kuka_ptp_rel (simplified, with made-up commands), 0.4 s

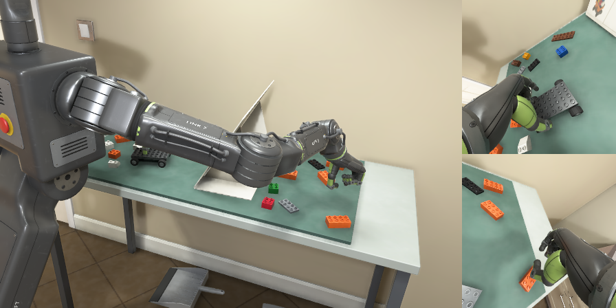R joints 56 63 -59 66 55 -53 37, 569 -557 104, 0 -1 -100, 88 -48 0, 11, tips 17 28 107, 18 65 107, 6 44 74, -10 40 66, -22 39 59. L joints 38 22 -59 110 7 -110 85, 458 111 70, 0 1 -100, -85 -53 0, 52, tips 15 -1 124, 15 -92 126, 6 -44 74, -10 -40 66, -21 -39 59. Torso joints 459. Base. Camera -412 -846 693, 73 51 -45, 58 -81 4

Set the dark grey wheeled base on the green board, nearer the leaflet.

R: GRIP(11.5)
L: PTP_REL {A1 -0.87, A2 -0.38, A3 -0.59, A4 -1.43, A5 -0.62, A6 2.41, A7 -0.06}
L: GRIP(51.6)
